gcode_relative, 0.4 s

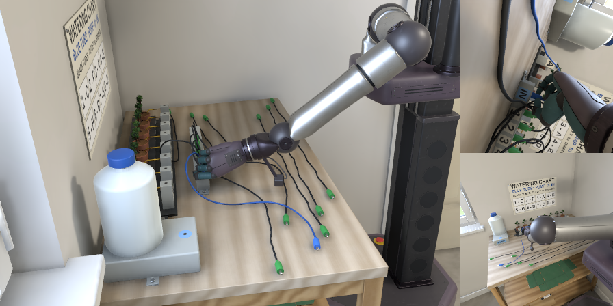R 648 248 907, 64 -67 -37, 72 70 -2, 0, tips 14 39 105, 18 60 109, 6 45 63, -10 43 56, -22 42 51. Base. Camera 681 1354 1493, -9 -89 -44, -99 13 -5

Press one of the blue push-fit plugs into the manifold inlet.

G91 G1 X9.3 Y9.5 Z18.2
M100 (thumb) -2.2 -15.6 12.2
M100 (index) -3.4 15.8 13.0
M100 (middle) 0.0 -1.0 5.9
M100 (ring) 0.1 -2.1 3.9
M100 (little) 0.6 -2.0 3.0
M100 (base) -0.3 -0.2 0.0
